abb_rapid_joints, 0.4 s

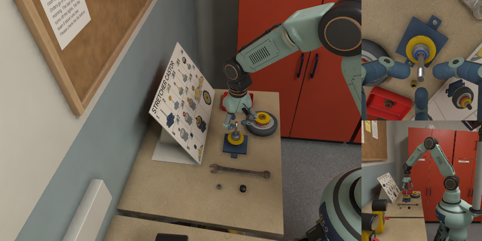R joints 52 24 109 6 43 -37, 282 -368 119, 1 -1 -100, 94 -34 1, 32, tips 0 -24 132, 20 12 132, -21 12 131. Torso joints 308. Base. Camera 499 322 886, -2 -70 -71, -98 14 -11
MoveAbsJ [52.2,23.5,109.4,6.0,43.3,-36.5], vmax, fine, tool0;
g_MoveTo 31.8;
Set_thumb [0.0,-24.3,131.7];
Set_index [20.4,11.7,131.7];
Set_middle [-20.8,11.6,131.4];
Set_torso [308.1];
Set_base [0.0,0.0,0.0];

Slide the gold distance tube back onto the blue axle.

MoveAbsJ [54.1,23.6,104.2,5.6,48.6,-49.2], vmax, fine, tool0;
g_MoveTo 33.5;
Set_thumb [0.0,-24.8,132.5];
Set_index [20.9,12.1,132.5];
Set_middle [-21.6,12.0,132.3];
Set_base [-0.1,-0.1,0.0];
